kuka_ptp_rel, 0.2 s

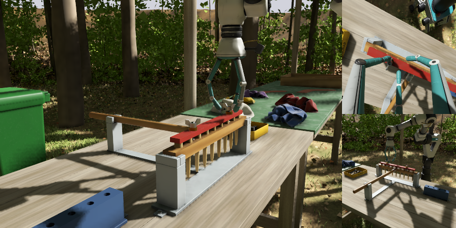R joints 130 7 86 129 61 67 15, 196 -600 194, -1 -1 -100, 83 55 -1, 50, tips 0 -33 200, 26 16 199, -27 15 199. Torso joints 316. Base. Camera 636 206 369, -29 -93 -21, -95 30 -1

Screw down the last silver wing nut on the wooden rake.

PTP_REL {A1 -0.13, A2 -1.28, A3 1.24, A4 -0.40, A5 0.04, A6 -0.13, A7 -1.23}
GRIP(48.6)
